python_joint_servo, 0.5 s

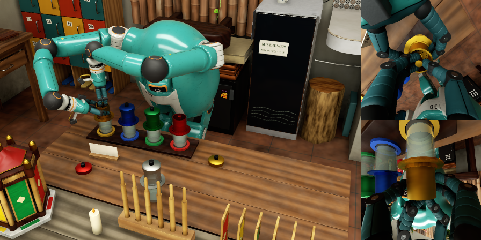R joints 109 63 -94 92 149 -94 153, 366 -141 888, -80 29 -52, -34 -94 -1, 48, tips 0 -33 145, 12 33 146, -12 32 146. L joints 126 19 -74 94 -81 90 -29, 359 -142 922, 1 -1 -100, -67 -75 0, 2, tips 0 10 144, 12 -9 146, -12 -10 146. Torso joints 389. Base. Camera 1423 823 1723, -74 -41 -54, -47 88 -2
right.servo_j([1.900, 1.091, -1.634, 1.598, 2.608, -1.639, 2.669])
right.gripper.move(0.048)
right.move_thumb(0.000, -0.033, 0.145)
right.move_index(0.012, 0.033, 0.146)
right.move_middle(-0.012, 0.032, 0.146)
left.servo_j([2.207, 0.329, -1.290, 1.640, -1.408, 1.565, -0.508])
left.gripper.move(0.002)
left.move_thumb(0.000, 0.010, 0.144)
left.move_index(0.012, -0.009, 0.146)
left.move_middle(-0.012, -0.010, 0.146)
torso.move(0.389)
base.move(0.000, 0.000, 0.000)

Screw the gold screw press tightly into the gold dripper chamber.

right.servo_j([1.898, 1.091, -1.634, 1.596, 2.607, -1.638, 2.666])
right.gripper.move(0.034)
right.move_thumb(0.000, -0.003, 0.134)
right.move_index(0.012, 0.009, 0.140)
right.move_middle(-0.012, 0.006, 0.139)
left.servo_j([2.158, 0.328, -1.237, 1.658, -1.448, 1.613, -1.547])
left.gripper.move(0.000)
left.move_thumb(0.000, -0.013, 0.131)
left.move_index(0.012, 0.010, 0.136)
left.move_middle(-0.012, 0.009, 0.138)
